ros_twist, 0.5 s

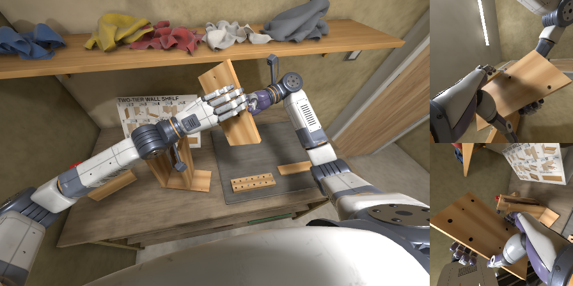R 453 -161 433, -68 72 17, 53 63 -56, 96, tips 15 -7 124, 21 112 118, 4 111 124, -13 111 119, -27 104 102. L 466 -126 450, 67 -72 -18, 51 62 -60, 96, tips 15 36 106, 22 -130 107, 4 -131 108, -13 -130 105, -30 -123 85. Base. Head -14 52. Camera 123 -18 740, 60 -15 -79, -24 -97 0

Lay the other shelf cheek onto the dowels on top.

right_twist: {linear: {x: 0.000, y: 0.000, z: 0.000}, angular: {x: 0.00, y: 0.00, z: 0.00}}
right_gripper: {position: 0.089}
right_thumb: {thumb_x: 0.000, thumb_y: 0.000, thumb_z: 0.000}
right_index: {index_x: 0.000, index_y: 0.000, index_z: 0.000}
right_middle: {middle_x: 0.000, middle_y: 0.000, middle_z: 0.000}
right_ring: {ring_x: 0.000, ring_y: 0.000, ring_z: 0.000}
right_little: {little_x: 0.000, little_y: 0.000, little_z: 0.000}
left_twist: {linear: {x: 0.017, y: -0.018, z: -0.005}, angular: {x: 0.00, y: 0.00, z: 0.00}}
left_gripper: {position: 0.096}
left_thumb: {thumb_x: 0.000, thumb_y: 0.000, thumb_z: 0.000}
left_index: {index_x: 0.000, index_y: 0.000, index_z: 0.000}
left_middle: {middle_x: 0.000, middle_y: 0.000, middle_z: 0.000}
left_ring: {ring_x: 0.000, ring_y: 0.000, ring_z: 0.000}
left_little: {little_x: 0.000, little_y: 0.000, little_z: 0.000}
cmd_vel: {linear: {x: 0.000, y: 0.000}, angular: {z: 0.000}}
head: {pan: 0.00, tilt: 0.00}
